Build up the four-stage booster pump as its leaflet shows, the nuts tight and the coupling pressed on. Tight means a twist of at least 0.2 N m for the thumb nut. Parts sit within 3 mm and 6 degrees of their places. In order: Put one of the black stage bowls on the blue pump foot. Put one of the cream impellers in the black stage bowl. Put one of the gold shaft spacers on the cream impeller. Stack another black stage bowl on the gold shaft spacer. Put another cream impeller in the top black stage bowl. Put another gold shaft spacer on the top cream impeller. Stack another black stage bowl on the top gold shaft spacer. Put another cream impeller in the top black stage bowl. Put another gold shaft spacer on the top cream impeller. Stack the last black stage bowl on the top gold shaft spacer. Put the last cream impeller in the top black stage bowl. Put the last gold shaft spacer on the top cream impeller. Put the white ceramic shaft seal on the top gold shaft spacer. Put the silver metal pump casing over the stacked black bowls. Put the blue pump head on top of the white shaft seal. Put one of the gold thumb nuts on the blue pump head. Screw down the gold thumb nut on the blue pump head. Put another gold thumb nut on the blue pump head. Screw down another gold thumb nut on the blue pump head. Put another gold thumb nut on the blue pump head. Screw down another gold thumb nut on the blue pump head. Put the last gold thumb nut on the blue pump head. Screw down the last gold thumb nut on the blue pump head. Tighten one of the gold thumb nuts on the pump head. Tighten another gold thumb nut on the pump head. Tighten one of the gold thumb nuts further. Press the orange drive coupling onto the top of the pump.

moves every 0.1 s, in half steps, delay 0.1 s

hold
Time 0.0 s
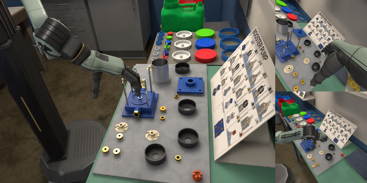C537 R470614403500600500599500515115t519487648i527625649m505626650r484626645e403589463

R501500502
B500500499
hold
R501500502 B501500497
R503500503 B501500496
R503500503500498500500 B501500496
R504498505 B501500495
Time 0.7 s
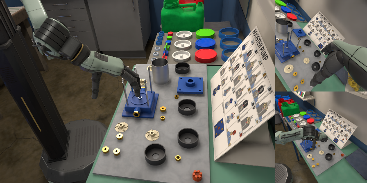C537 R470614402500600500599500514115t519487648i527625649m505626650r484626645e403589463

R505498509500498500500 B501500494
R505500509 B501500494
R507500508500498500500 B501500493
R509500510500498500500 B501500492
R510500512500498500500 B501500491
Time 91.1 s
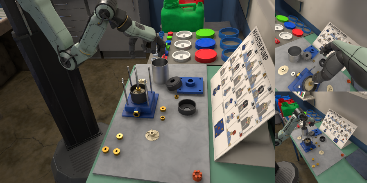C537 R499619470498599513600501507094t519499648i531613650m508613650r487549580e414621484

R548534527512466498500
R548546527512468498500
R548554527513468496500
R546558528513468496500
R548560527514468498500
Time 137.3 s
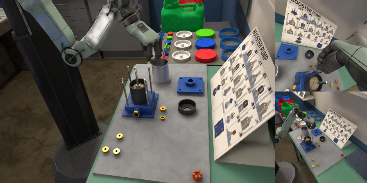C537 R500623464501600500573499432010t519541649i531569650m508570649r487550573e413622494

R431500488501498502500
R447502491
R462502493
R475500495
R489500497
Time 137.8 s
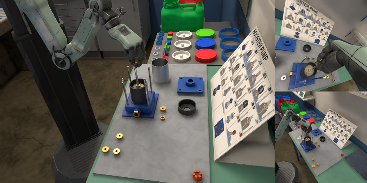C537 R485623461501600500574500433010t519541649i531569650m508570649r487550573e400625495

hold
hold
hold
hold
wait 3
R502504499
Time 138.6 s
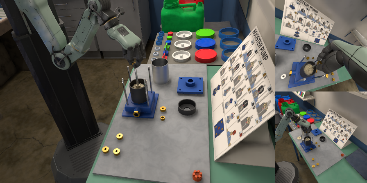C537 R484623461500600500574500433010t519541649i531569650m508570649r487550573e400626495

R502510499
R500514500
R500516500
R500518500
R500526500
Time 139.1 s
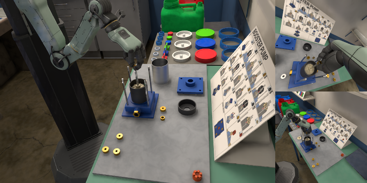C537 R484626461500600500574500433010t519541649i531569650m508570649r487550573e398626496

R500538500
R500554500
R498562501
R498562501
R500554500
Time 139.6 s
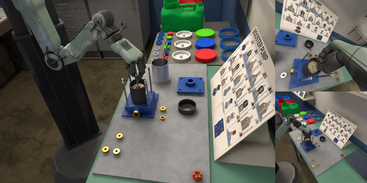C537 R484640461500600500574500433010t519541649i531569650m508570649r487550573e390627498

R500540500
R500526500
R500512500
hold
hold
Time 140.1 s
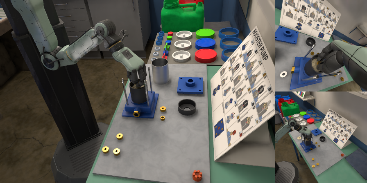C537 R484648461500600500574500433010t519540649i531569650m508570649r487550573e384627500

R500498500t500502499i500498499m500499500
R500494500t500499500i500499500m500499500
R500480500i500501500m500501500
R500462500
R506438498t500499500i500502500m500502500
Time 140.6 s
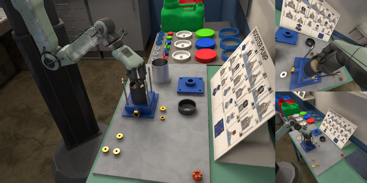C537 R484646461500600500574500433011t518539649i531569651m508570650r487550573e385627499

R517426495m500502500
R546460488501508502500t500495500i500505500m500505500
R577504478501520502500t501493499i500509499m500508500r500499503
R592534472500526500500t501495498i500511499m500511500r500499505
R590550472500530500500t501492499i500511500m500512500r500499505
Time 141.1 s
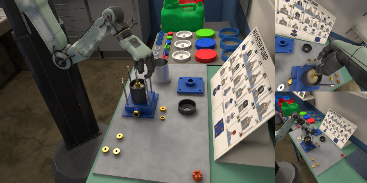C537 R496636457500600501567500426026t519532649i531577650m508578649r487549574e401625495

R587556475498532501500t500490500i500511500m500511500r500500504
R585554478498528499500t500490500i500511500m500511500
R587554477499516498500t500490500i500511500m500511500
R587556475499506498500t500489500i500511500m500511500
R578552476t500489500i499510500m500511500
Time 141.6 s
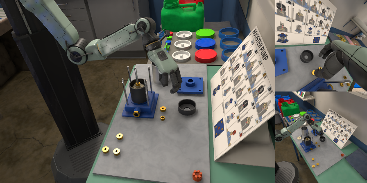C537 R521651451499600501549501413059t519517648i531595650m508596650r487549579e421619492

R569548479t500489500i499510500m500511500
R556542485t500489500i500511500m500511500
R539536490t500489500i500511500m500510500
R521530494t500493500i500507500m500506500
R510524497m500502500
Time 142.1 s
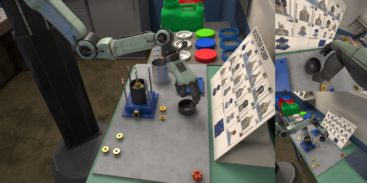C537 R537663446499600501549501413094t519500648i531613650m508613650r487549579e434612489

R502514499
hold
hold
hold
hold
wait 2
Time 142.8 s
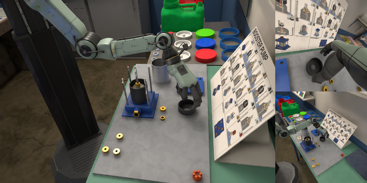C537 R537665446500600500549500413097t519498648i531614650m508614650r487549579e435612489

R498520501
R498540501
R499542498
R499532498
R500522500
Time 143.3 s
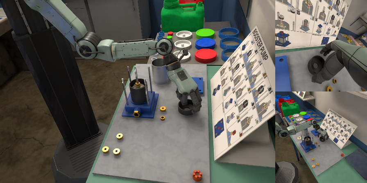C537 R537673446499600500549501413097t519498648i531614650m508614650r487549579e435612489

R499514502
hold
R500502500
hold
hold
Rt500503500i500498500m500498500
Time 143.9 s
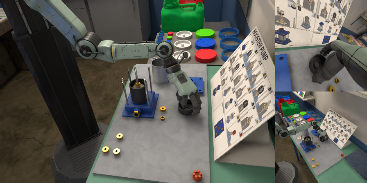C537 R537675446500600500549500413097t519498648i531614650m508614650r487549579e435612489

Rt500507500i500495500m500494500
Rt500510500i500492500m500491500
Rt500511500i500490500m500490500
Rt500506500i500490500m500495500
Rt500500501i500495500m500495500
Rt500503500i500499500m500499500
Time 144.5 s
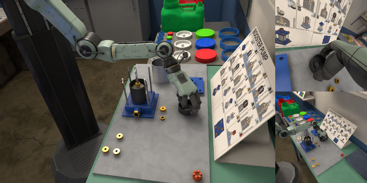C537 R537675446500600500549500413076t519509648i531603650m508604650r487549579e435612489

Rt501511500i500498500m500497500r500500498
Rt501518499i500496500m500495499r500500496
Rt501517499i499493500m500493499
Rt500517499i499492500m500491499r500500497
Ri499491500r500500497
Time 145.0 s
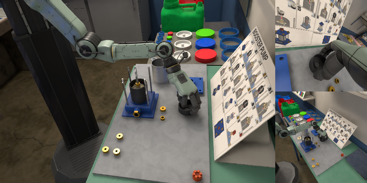C537 R537675446500600500549500413074t520511649i531603650m508604650r487549576e435612489

Rr500500497
Rt501516499r500501497
Rr500501497
R500498500
R498484501r500501497
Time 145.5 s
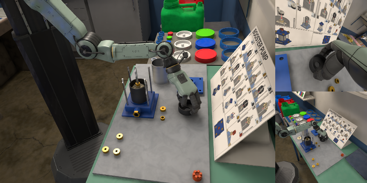C537 R537675446500600500549500413073t519511649i531603650m508604650r487550571e435612489

R496466501
R489444504500492500500
R481424506500486500500r500501499
R469412507500484500500
R461406510500482500500
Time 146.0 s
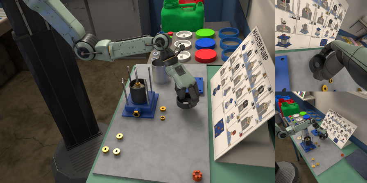C537 R535663447500600500553500415073t519510649i531603650m508603650r487551568e431614489

R457404511501482502500
R457404511501484502500
R459404510501484502500
R457404511501482502500
R448410514501482502500
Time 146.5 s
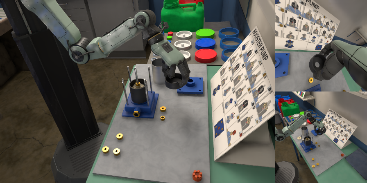C537 R523637450501600499566499425073t519510649i531603650m508603650r487552568e424617489

R436422517501484504500
R420446520501484504500
R407472524501482502500
R408488526502482501500
R413496525503484503500
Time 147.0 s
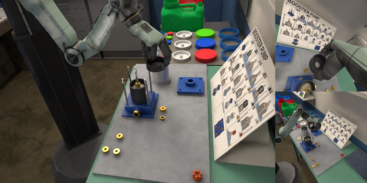C537 R504619455501600499578499437073t519510649i531603650m508603650r487552568e416621490

R429502520501484504500
R444502515501484502500
R461502510501484502500
R475500506501484502500
R488500502501490502500
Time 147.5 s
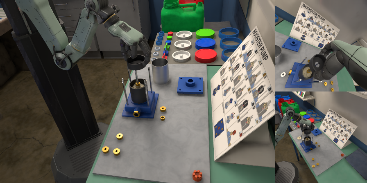C537 R486618460501600500587499450073t519510649i531603650m508603650r487552568e403625492

hold
hold
hold
hold
hold
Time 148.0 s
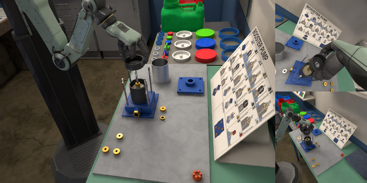C537 R484619461500600500589500454073t519510649i531603650m508603650r487552568e402625492

hold
R501510502
R501520502
R498524501
R500528500
R500540500
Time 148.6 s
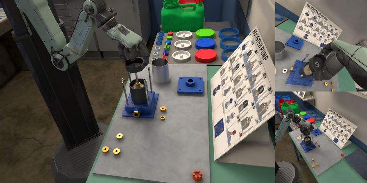C537 R484622461500600500589500454073t519510649i531603650m508603650r487552568e399626493

R500550500
R500554500
R500556500
R498550501
R498540501
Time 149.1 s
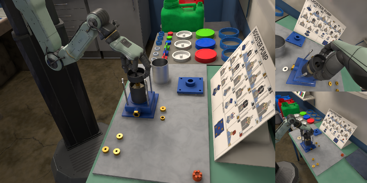C537 R484636461500600500589500454073t519511649i531603650m508603650r487552568e390627497

R500528500
R500518500
R500510500
hold
hold
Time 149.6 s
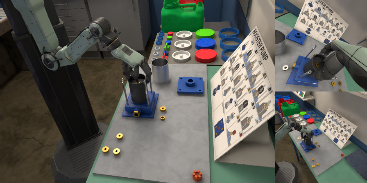C537 R484643461500600500589500454073t519511649i531603650m508603650r487552568e386627499

Rt500508500i499496500m500496500
Rt500499500i500499500m500499500
Ri500501500m500501500
hold
Rt501500500i500501500m500501500
Rt500499500i500501500m500501500
Rt500495500i500505500m500505500r500500501
Rt500491500i500509500m500508500r500498505
